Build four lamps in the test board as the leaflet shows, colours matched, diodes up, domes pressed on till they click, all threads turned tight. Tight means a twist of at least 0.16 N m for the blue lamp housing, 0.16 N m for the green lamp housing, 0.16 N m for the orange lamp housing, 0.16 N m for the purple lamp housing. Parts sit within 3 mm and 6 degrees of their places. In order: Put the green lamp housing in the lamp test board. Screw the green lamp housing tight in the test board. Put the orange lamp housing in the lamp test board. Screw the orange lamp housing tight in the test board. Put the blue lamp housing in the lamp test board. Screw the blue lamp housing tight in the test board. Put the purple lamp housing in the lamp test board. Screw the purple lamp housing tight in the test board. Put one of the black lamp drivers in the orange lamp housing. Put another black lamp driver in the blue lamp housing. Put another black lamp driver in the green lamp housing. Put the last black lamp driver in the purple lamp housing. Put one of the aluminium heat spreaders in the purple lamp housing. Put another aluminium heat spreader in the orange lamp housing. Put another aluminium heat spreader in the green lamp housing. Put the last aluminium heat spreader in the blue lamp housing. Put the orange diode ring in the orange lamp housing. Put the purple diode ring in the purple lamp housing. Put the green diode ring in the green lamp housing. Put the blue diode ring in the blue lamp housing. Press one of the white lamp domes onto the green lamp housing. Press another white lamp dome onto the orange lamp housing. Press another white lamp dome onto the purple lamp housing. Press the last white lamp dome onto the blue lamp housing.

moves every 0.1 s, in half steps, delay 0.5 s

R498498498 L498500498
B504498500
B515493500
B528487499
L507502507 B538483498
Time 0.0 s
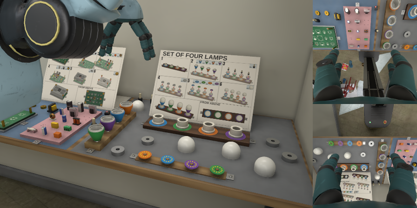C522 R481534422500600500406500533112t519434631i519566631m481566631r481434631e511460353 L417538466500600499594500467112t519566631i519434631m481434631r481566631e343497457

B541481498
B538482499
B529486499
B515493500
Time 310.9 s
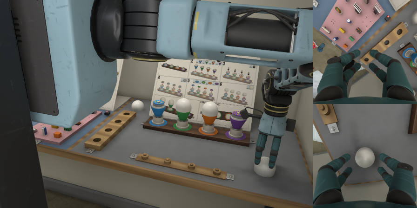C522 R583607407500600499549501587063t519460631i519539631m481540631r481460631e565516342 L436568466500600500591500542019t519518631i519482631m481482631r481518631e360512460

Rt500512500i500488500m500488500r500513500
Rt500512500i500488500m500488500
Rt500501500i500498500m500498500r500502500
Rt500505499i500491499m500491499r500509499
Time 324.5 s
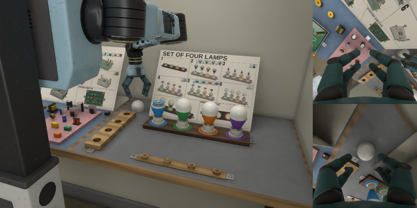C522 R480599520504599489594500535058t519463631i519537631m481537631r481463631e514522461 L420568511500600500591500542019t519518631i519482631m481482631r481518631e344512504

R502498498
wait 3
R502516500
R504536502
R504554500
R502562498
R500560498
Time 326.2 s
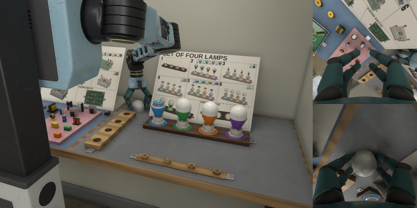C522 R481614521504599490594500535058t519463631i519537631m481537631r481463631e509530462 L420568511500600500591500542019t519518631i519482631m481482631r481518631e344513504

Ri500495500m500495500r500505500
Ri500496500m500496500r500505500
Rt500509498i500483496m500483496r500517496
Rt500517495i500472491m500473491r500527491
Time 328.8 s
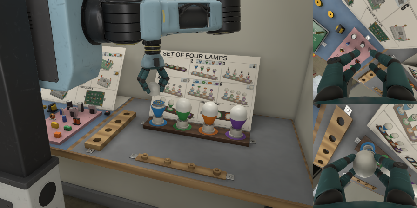C522 R502580481503600492594500534037t519473630i519527630m481526631r481474630e547511426 L420568511500600500591500542019t519518631i519482631m481482631r481518631e344513504

hold
R500500498
R498500498
hold
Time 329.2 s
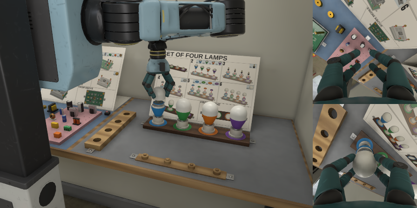C522 R504584480503599490594500534038t519472630i519527630m481526631r481473631e547512425 L420568511500600500591500542019t519518631i519482631m481482631r481518631e344512504

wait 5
R500510500
R500522500
R498532500
R498534498
R498532498
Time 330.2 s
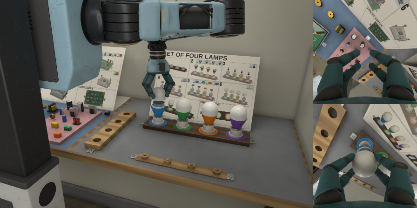C522 R504584479504599490594500534040t520472630i519528631m481527631r481472631e547512425 L420568511500600500591500542019t519518631i519482631m481482631r481518631e344512504

R500530498
R500526498
R498520500
R498520498i501472490m501472490r501528490
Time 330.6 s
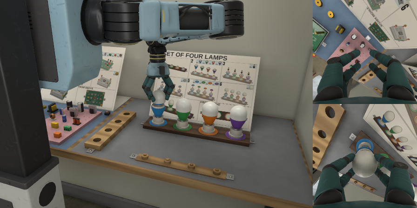C522 R504588480504599490594500534040t520472630i519528631m481527631r481472631e547514426 L420568511500600500591500542019t519518631i519482631m481482631r481518631e344512504

R498522500i501472490m501472489r501528490
R500522500
hold
hold
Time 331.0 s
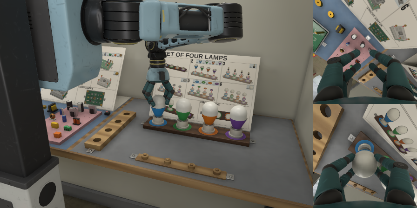C522 R504592480504599491594500534039t520472630i519528631m481527631r481472631e546515427 L420568510500600500591500542019t519518631i519482631m481482631r481518631e344512504

R500512500
R500504500
R500498500
R498492500
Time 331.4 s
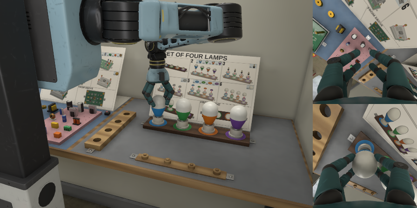C522 R504592480504599491594500534039t519472630i519528631m481527630r481473630e546515427 L420568510500600500591500542019t519518631i519482631m481482631r481518631e344513505

hold
hold
R498494500
hold
hold
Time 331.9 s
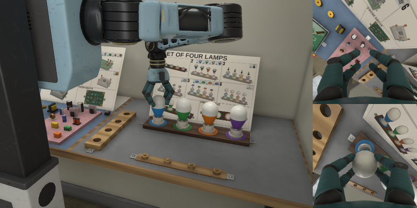C522 R504592480504599490594500534039t519472630i519528631m481527630r481472631e546515427 L420568511500600500591500542019t519518631i519482631m481482631r481518631e344513505

Rt499509498i500485496m500486496r500515496
Rt500500499i500499500m500501500r500499500
Rt500498500i500502500m500502500r500498500
Rt500496500i500504500m500504500r500496500
Rt500493501i500507500m500508500r500493500
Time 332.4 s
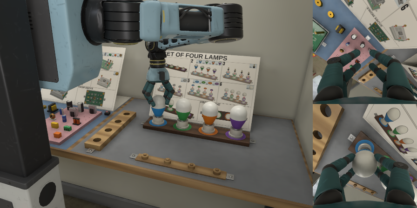C522 R504592480504599490594500534042t519470630i519529631m481528631r481471631e547515426 L421568511500600500591500542019t519518631i519482631m481482631r481518631e344512504

Rt499492501i500508500m500509500r500492500
Rt499495500i500506500m500507500r500494500
Ri500503500m500503500r500497500
hold
Rr500501500
hold
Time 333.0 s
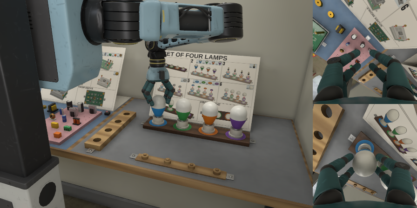C522 R504591480504599490594500534054t519464631i519534631m481534631r481465631e547515426 L420568511500600500591500542019t519518631i519482631m481482631r481518631e344512504

hold
R498478496504500502500
R497454492510500503500t500494500i500506500m500506500r500494500
R493428475513500506500t500489500i500511500m500511500r500489500
R485412456513500506500e517470439
R479412435510500503500e517470434
R474418425506500503500m500503500e513476437
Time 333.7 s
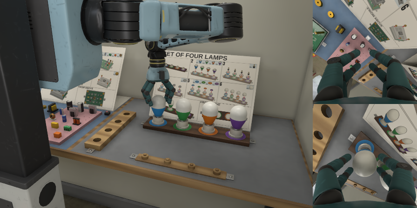C522 R504591480503600491594500534058t519462631i519537631m481537631r481463631e547515426 L420568511500600500591500542019t519518631i519482631m481482631r481518631e344512504

R476436429e510484447
R478450443
R488472464
R494486483
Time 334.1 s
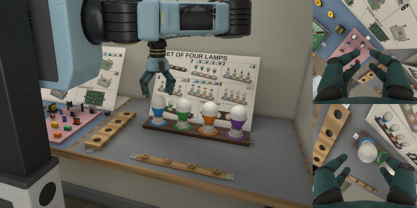C522 R502577474500600499594500534078t519452631i519547631m481547631r481453631e550510416 L420568511500600500591500542019t519518631i519482631m481482631r481518631e344512504

hold
hold
hold
hold
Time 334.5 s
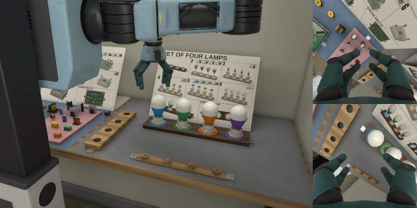C522 R498567464500600501594500534080t519452631i519548631m481548631r481452631e551508408 L420568511500600500591500542019t519518631i519482631m481482631r481518631e344512504

hold
hold
hold
hold
